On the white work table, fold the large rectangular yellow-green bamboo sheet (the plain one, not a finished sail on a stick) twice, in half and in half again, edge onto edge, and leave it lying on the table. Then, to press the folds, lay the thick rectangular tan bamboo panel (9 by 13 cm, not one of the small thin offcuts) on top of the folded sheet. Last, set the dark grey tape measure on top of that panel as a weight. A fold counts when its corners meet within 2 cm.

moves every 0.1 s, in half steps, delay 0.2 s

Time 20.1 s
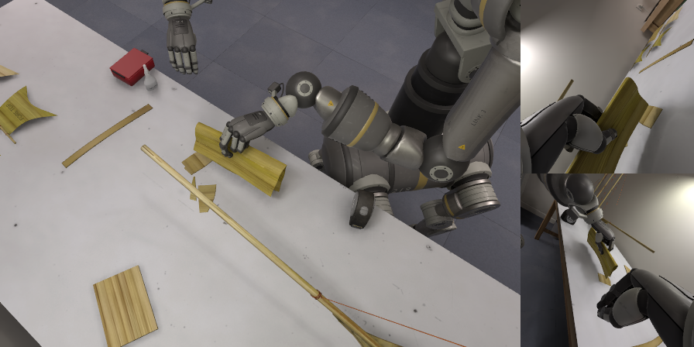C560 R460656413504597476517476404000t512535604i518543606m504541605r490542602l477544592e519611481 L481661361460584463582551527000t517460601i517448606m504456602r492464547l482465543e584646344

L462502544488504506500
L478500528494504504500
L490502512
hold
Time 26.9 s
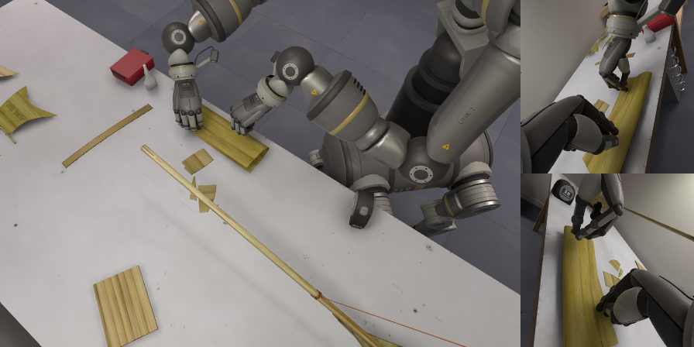C560 R463674384502598482517481403000t512545600i518539604m503541604r490538602l477540592e517614454 L492666375499600500596501527000t513467605i520457606m505458606r492466555l482467550e579645341

L498542500t505464477i493520489m498518488r500500497
L500542500t506464476i493521489m498518488l501500498
L500538500i493521488r500500498l501500498
L504538502i493518489r500500498
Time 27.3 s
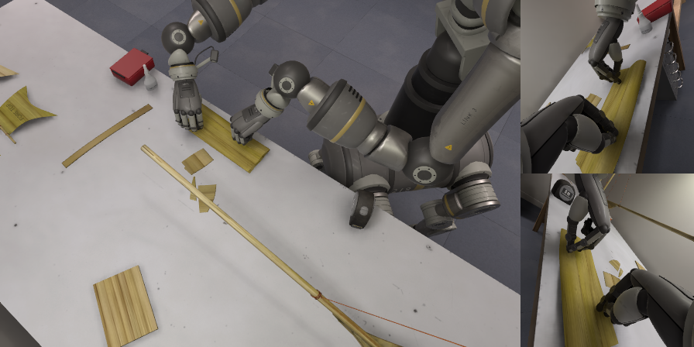C560 R462674384502598482517481403000t512545600i518539604m503541604r490538602l477540592e517614454 L491674375499600500596501527000t512460602i519461604m504461604r492466553l482467549e581645341

R500522506 L504540502r500500498l500500498
Li493517490r500500498l500500498
Lr500500498
Lr500500498l500500498
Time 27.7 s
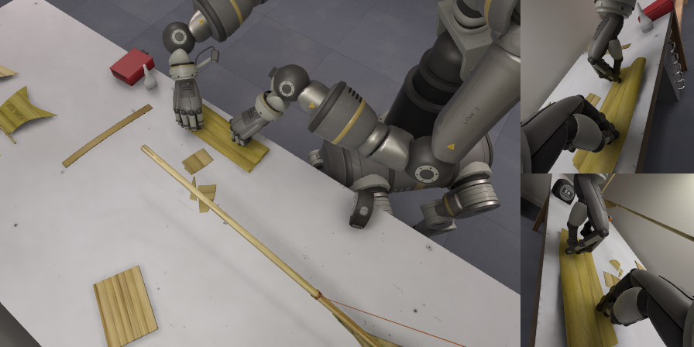C560 R463674384502598481517481403000t512545600i518539604m503541604r490538602l477540592e517614453 L491674375498600500596502527000t513460602i519463604m505462604r492466550l482467545e581645341

Lr500499498l500499498
hold
R500514506
R500504506 Lr499499499l500499499
R502484504504502498500
R506458504504506498500
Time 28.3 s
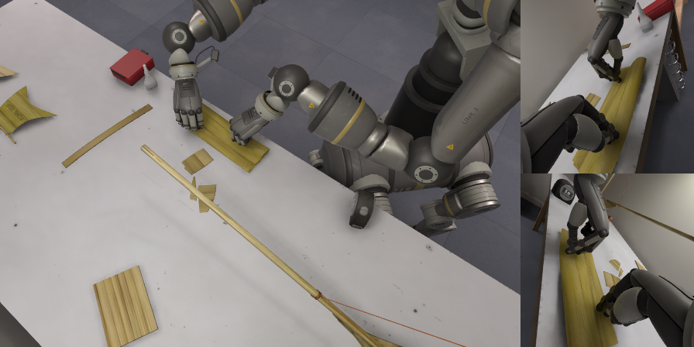C560 R463674385502598482517482403000t512545600i518539604m503541605r490538602l477540592e517614455 L491675375498600500596502527000t513460602i519463604m505462604r492465548l482466543e581645341

R512454508508514500500 Lr500499499l500499500
R524476512512524500500
R532496512514530498500
R534502512514532498500
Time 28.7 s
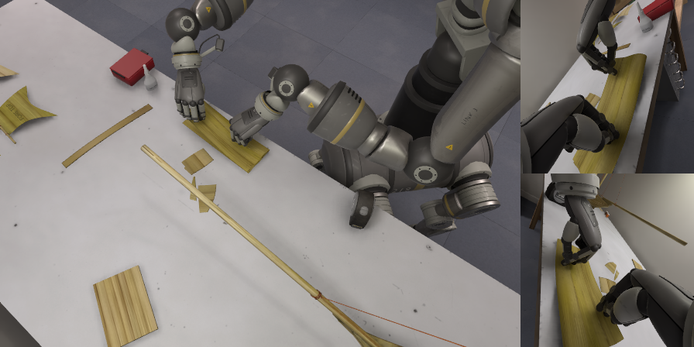C560 R467666387501599488506488401000t512545600i518539604m503541605r490538602l477540592e518615466 L491675375498600500596502527000t513460602i519463604m505462604r491464547l482465543e581645341

R530506512514530498500
R526516510512526498500
R518528506508518498500t506523484i497482490m501490494r500503500l500501500
R506536504t504518488i499486493m501492495r500504500l500504500
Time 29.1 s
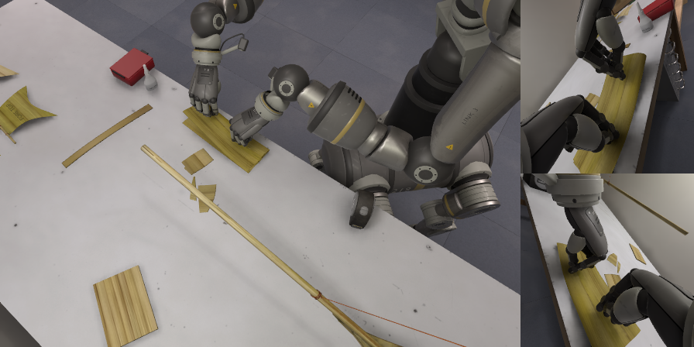C560 R475668390500600499483499401000t512545600i518539604m503541605r490538602l477540592e521616476 L491674375498600500596502527000t513460602i519463604m505462604r492464547l482465543e581645341

R498542500t505521486i498482491m501490495r500499500l500501500
R498544500t506526480i497478488m501488493r500498500l500499500
R498542500t506526481i497478487
R498540502
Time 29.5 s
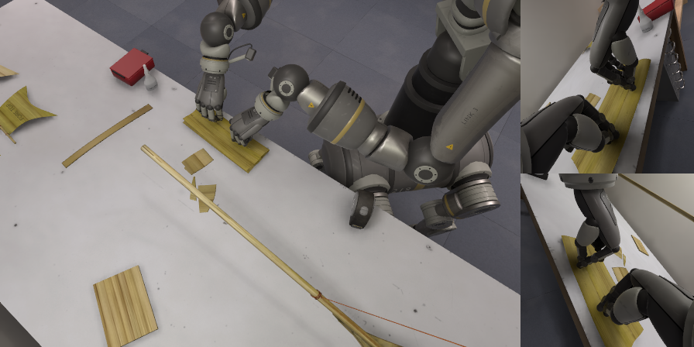C560 R475674390500600499481499402000t511545600i517539605m503540605r490539602l476542592e523618475 L491674375498600500596502527000t513460602i519463604m505462604r492464547l482465543e581645341

R500544504i497480488 L504532502
R502544508504500498500i497482489 L504520502
Rm501492496 L506496500
L512462496
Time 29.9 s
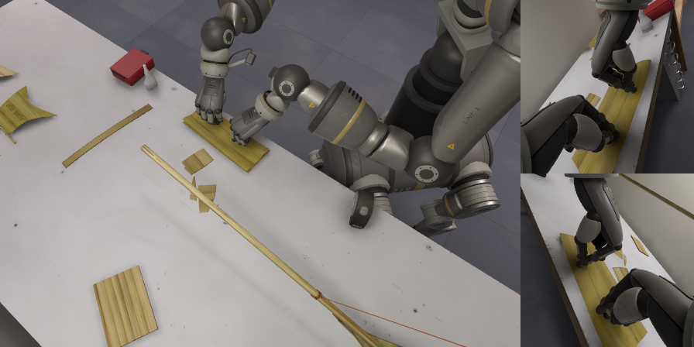C560 R475675388499600498481498402000t512546600i517534602m504537602r490537602l477540592e523619473 L491674375499600500596501527000t513459602i519463604m505461604r492464547l482465543e581645341

L522452484500498500500m498517488e510498478
L540476472
L540508474
L522528484
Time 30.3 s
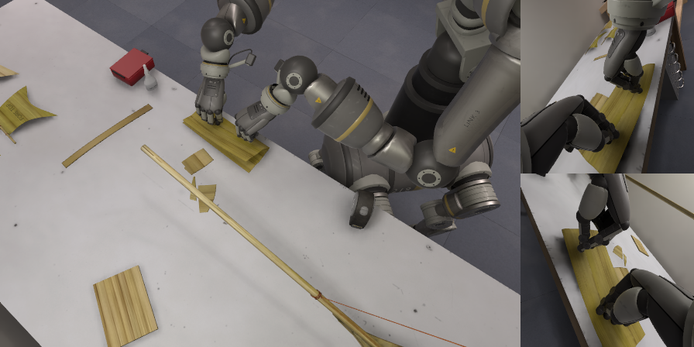C560 R475675388499600498481498402000t512547599i517534602m504536602r490537601l477540592e523619474 L499668371500600500596500528000t513459602i519463604m505462604r492464547l482465543e585645337

L504538494
L498542498r500499499l500500499
L498542500
L496536500
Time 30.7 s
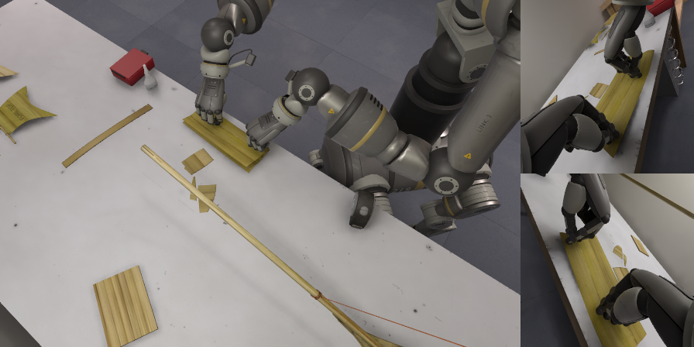C560 R475675388499600498481498402000t512547599i517534602m504536602r490537601l477540592e523619474 L500674369499600500596501528000t513459602i519463604m505462604r492464546l481465542e590645335

R500536514 L498538500
R500526514 L498538500i493516490r500500501l500500501
R500504512m500498499
R498472510
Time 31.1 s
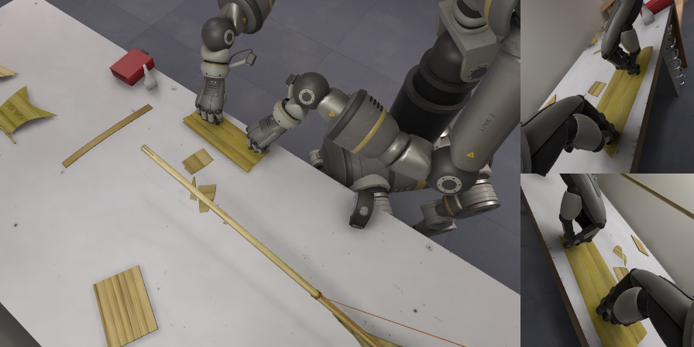C560 R475675389499600499481498402000t511547599i517535603m504532600r490537602l477540592e523619474 L500675369498600500596502528000t512459602i519464604m504462603r492463546l481465542e590645336

R482454514
R458462530
R452488534t506523483
R462512526
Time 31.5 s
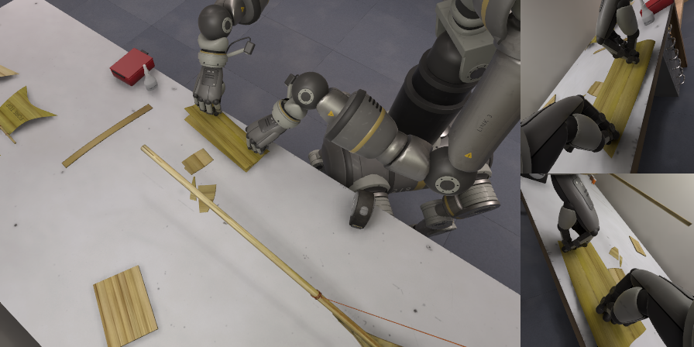C560 R470667394499600500481500402000t512548599i517536603m504532600r490538602l477540592e521615477 L500675369499600499596502528000t512459602i519464603m504462603r492463547l481465543e590645336

R478528514 Ll501500500
R490538506
R496542500
R496542498
